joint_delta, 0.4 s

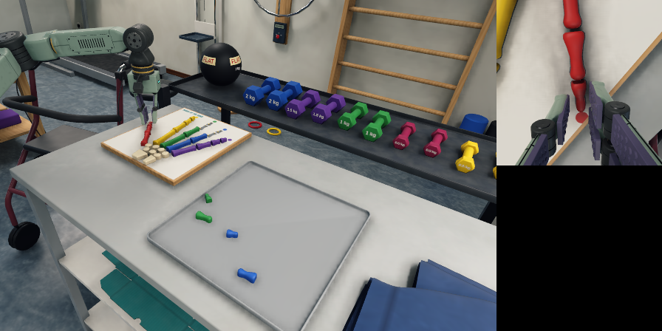R joints -50 99 80 105 79 97 86, 706 -29 50, 0 0 -100, -61 79 0, 18. Torso joints 563. Base. Camera 126 -839 511, 68 48 -55, 60 -80 5

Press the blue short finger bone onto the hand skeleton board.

R552534478523457504365512 B500500500
